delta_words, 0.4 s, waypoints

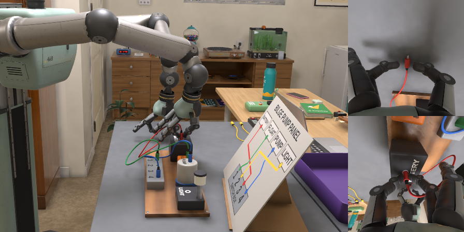R 39 452 1353, -16 94 31, -96 -7 -29, 5, tips 0 -12 144, 23 77 145, 0 11 146, -23 89 140. L -37 529 1556, -12 99 1, 99 12 -9, 26, tips 0 23 128, 23 -102 129, 0 -21 130, -23 -102 129. Base. Camera 551, 1 28 96, 100 -3 0

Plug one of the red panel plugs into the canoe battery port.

R left 1 down 1 near 1 tipaway 0 close 5t500529483i500501499m500456468r500501499 L down 22 near 2 ccw 2 open 1i500500500m500500500r500500500 B500500500
